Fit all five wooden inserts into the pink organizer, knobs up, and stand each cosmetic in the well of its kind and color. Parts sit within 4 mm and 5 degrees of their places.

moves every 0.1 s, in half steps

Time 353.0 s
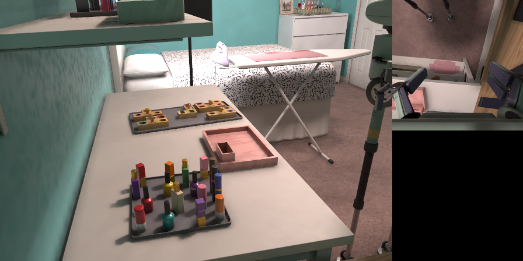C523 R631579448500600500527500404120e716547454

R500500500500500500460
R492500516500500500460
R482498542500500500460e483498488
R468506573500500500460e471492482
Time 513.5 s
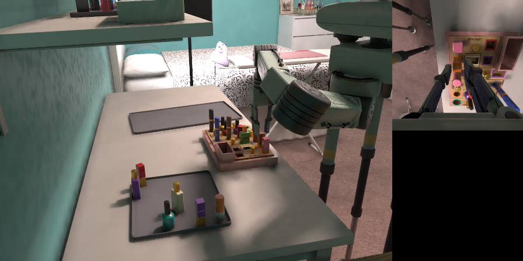C523 R550603499499600500402499482027e553555410

R485438484
R462460461499496498500
R441484437499492498500e542516457
R423502418500488500500e568502447
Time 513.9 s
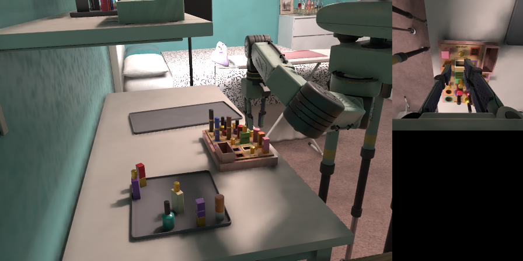C523 R541596490500600500402500478027e558555405

R412506406500484500500e569504449
R408508402498482501500e561502461
R408508402498482501500e555490473
R406508398498480501500e542492480
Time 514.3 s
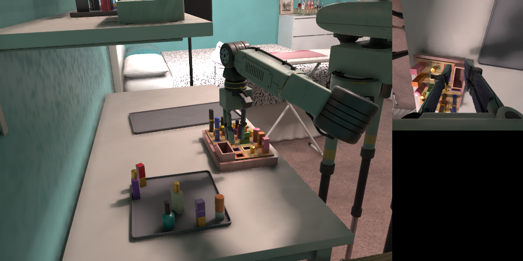C523 R523598469501600500406501466027e571555396

R407506400498478501500e523504487
R404508400498478501500e508512491
R406508401497480502500e499512496
R407508400497480502500e491508502
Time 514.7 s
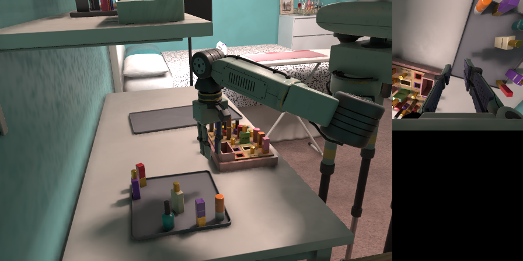C523 R504599448501600500412501452027e574557395

R408510402498482501500e485506507
R410510403500484503500
R413512411498486504500
R432514429497490502500
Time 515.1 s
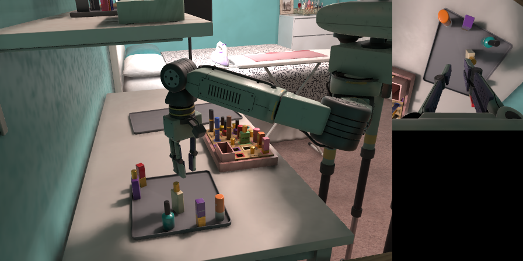C523 R486601429501600501418501443027e569560396

R451514450497494502500e479504512
R475508474
hold
hold
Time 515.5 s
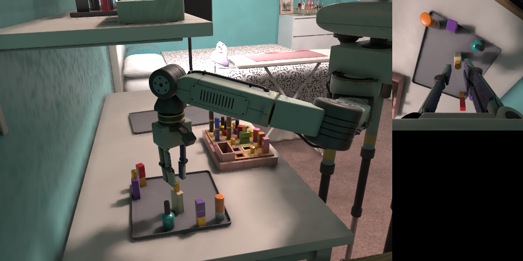C523 R482603424500600500419500441027e566560398

R500500500
R500502500
R500516500
R498532501
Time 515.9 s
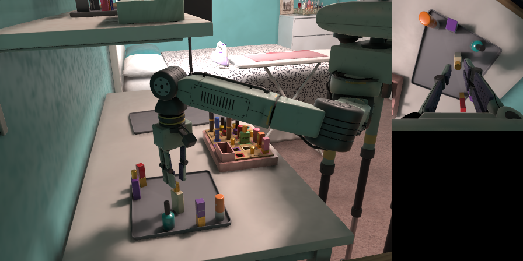C523 R482605424500600499419500441027e566561398

R498538501
R500530500
R501518502
R500506500
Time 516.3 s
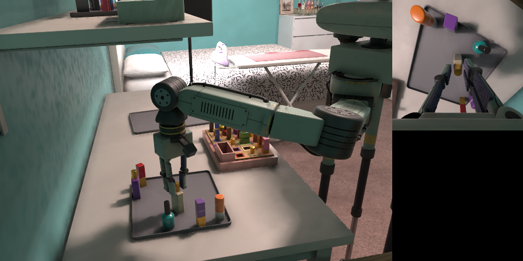C523 R482610424500600499419500441027e566564397

hold
hold
R500500500500500500481
hold
hold
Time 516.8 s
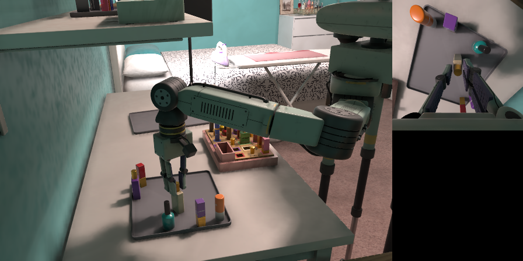C523 R482610424500600499419500441020e566565397

hold
hold
hold
hold
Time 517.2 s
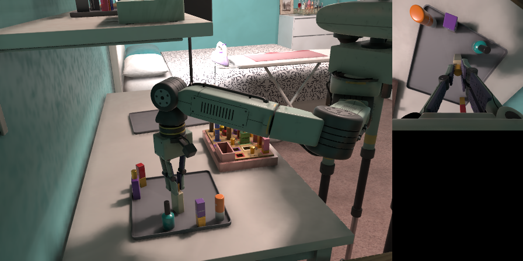C523 R482610424500600499419499441014e566565397

hold
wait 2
R501474502e502480503
R505452506502498499500
R518448524502494499500
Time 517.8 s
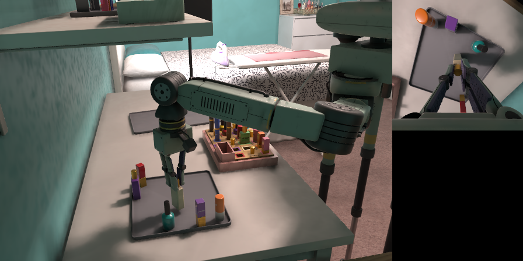C523 R482606425500600500419500441014e566561397

R534462544500490500500
R556472568500478500500e525474493
R571478584500466500500e524474494
R579480595502458499500e523470497
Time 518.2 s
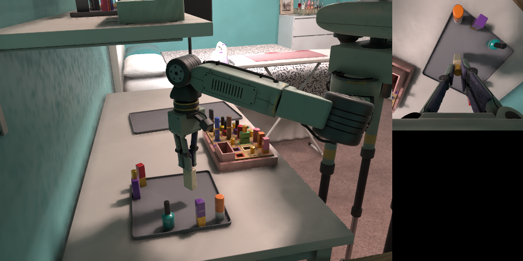C523 R492599437499600499429499430014e571556396

R580482600503454498500e518468501
R582482599503450498500e513462507
R582480599502448499500e510456513
R583480600502446499500e506452518
